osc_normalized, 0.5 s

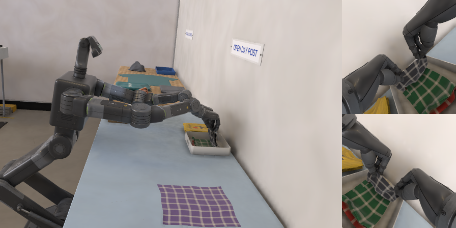R 781 -54 137, 31 20 -93, 88 31 36, 0, tips 13 42 124, 21 50 125, 3 51 127, -13 47 122, -27 49 109. L 783 38 125, 31 -20 -93, -88 30 -36, 0, tips 14 -38 126, 20 -53 126, 3 -51 127, -13 -47 122, -28 -49 110. Base. Camera 345 -1675 674, 12 95 -28, 99 -9 10

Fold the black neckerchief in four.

[0.027, -0.003, 0.388, 0.004, -0.117, 0.002, 1.00, 0.000, 0.000, 0.000, 0.000, 0.000, 0.000, 0.000, 0.000, 0.000, 0.000, 0.000, 0.000, 0.000, 0.000, 0.000, 0.028, 0.002, 0.393, 0.004, -0.123, -0.002, 1.00, 0.000, 0.000, 0.000, 0.000, 0.000, 0.000, 0.000, 0.000, 0.000, 0.000, 0.000, 0.000, 0.000, 0.000, 0.000, 0.000, 0.000, 0.000]
